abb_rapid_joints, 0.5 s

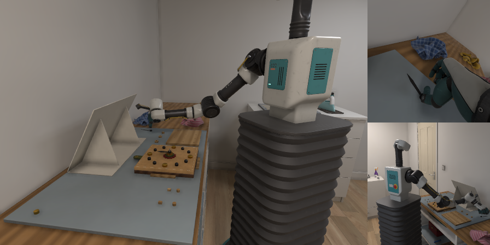R joints 24 35 57 -18 -75 95, 434 -677 41, 11 -25 -96, -21 -95 22, 14, tips 17 26 106, 18 67 108, 6 43 74, -10 40 66, -22 39 60. Torso joints 391. Base. Camera 669 595 434, -34 -90 -28, -94 35 0
MoveAbsJ [24.4,35.4,56.6,-18.2,-74.9,95.1], vmax, fine, tool0;
g_MoveTo 14.1;
Set_thumb [17.1,26.4,106.5];
Set_index [17.7,67.4,107.6];
Set_middle [6.1,43.5,73.9];
Set_ring [-9.9,40.1,65.7];
Set_little [-21.7,38.8,59.6];
Set_torso [390.7];
Set_base [0.0,0.0,0.0];

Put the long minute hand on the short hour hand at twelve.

MoveAbsJ [35.6,33.7,46.5,-11.1,-85.7,89.6], vmax, fine, tool0;
g_MoveTo 13.8;
Set_thumb [16.8,26.7,106.7];
Set_index [17.6,67.5,107.6];
Set_middle [6.1,43.5,74.0];
Set_ring [-9.9,40.0,65.7];
Set_little [-21.7,39.4,59.5];
